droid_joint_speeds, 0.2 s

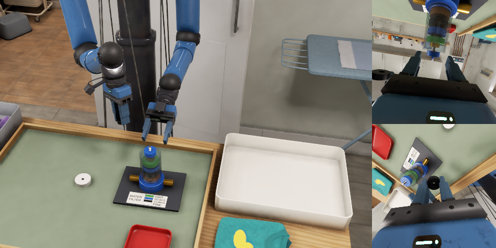R joints -28 19 106 0 -114 -103, 503 11 241, 18 9 -98, -74 -64 -20, 29. L joints -12 -16 110 2 -24 -2, 534 118 186, 92 -20 -34, 22 98 0, 62. Torso joints 832. Base. Camera 1611 207 1134, -77 1 -64, 0 100 1

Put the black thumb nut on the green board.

[0.17, -0.55, 0.53, -0.01, 0.03, 1.67, 0.99, -0.01, 0.39, -0.33, -0.02, -0.06, 0.03, 0.34, 0.000, 0.000, 0.000, 0.00]
